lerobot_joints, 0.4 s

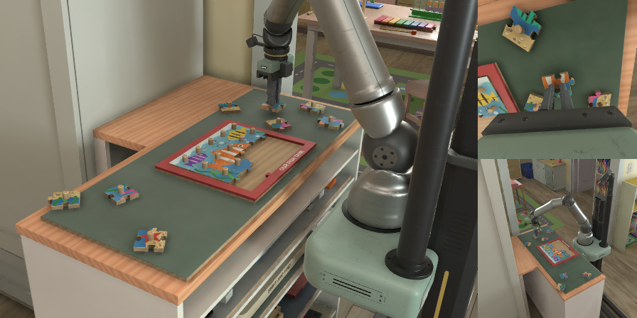R joints -5 26 -47 108 23 55 -45, 441 -250 54, 0 0 -100, -11 -99 0, 11. Torso joints 373. Base. Camera -223 1082 643, 44 -77 -46, -86 -51 3
{"j1.pos": -5.4, "j2.pos": 26.4, "j3.pos": -46.9, "j4.pos": 108.0, "j5.pos": 23.2, "j6.pos": 55.5, "j7.pos": -45.5, "grip.pos": 10, "t1.pos": 372.7, "forward.pos": 0.0, "left.pos": 0.0, "turn_left.pos": 0.0}

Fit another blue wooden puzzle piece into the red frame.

{"j1.pos": -16.9, "j2.pos": 16.8, "j3.pos": -49.9, "j4.pos": 115.0, "j5.pos": 15.7, "j6.pos": 55.0, "j7.pos": -34.3, "grip.pos": 0, "t1.pos": 372.7, "forward.pos": 0.0, "left.pos": -0.1, "turn_left.pos": 0.0}
